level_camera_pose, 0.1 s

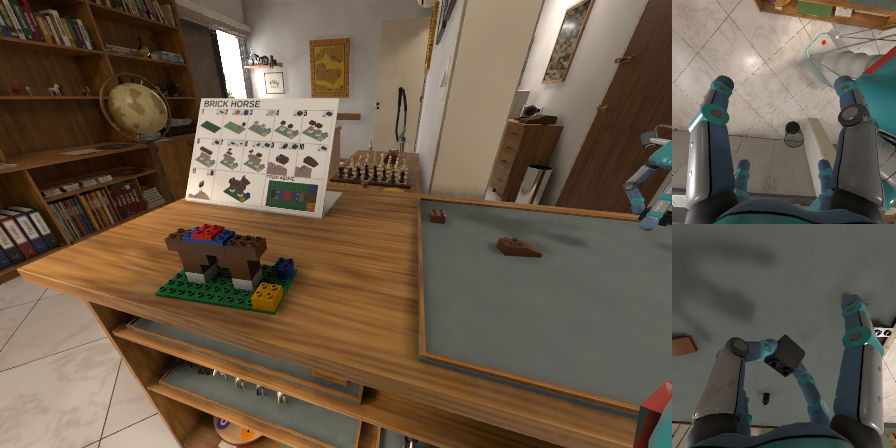R 544 172 369, 0 100 1, 55 1 -84, 25, tips 0 -18 122, 79 0 120, 0 20 123, -81 0 120. L -399 -213 -93, 1 100 0, 82 0 58, 126, tips 0 73 123, 73 0 123, 0 -73 123, -73 0 123. Base. Head -35 28. Camera 1095, 0 46 89, 100 0 0
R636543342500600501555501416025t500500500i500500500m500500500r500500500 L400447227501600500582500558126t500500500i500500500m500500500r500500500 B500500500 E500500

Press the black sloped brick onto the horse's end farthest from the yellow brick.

R622542344499600501565501424010t500529480i496500502m500460468r496500497
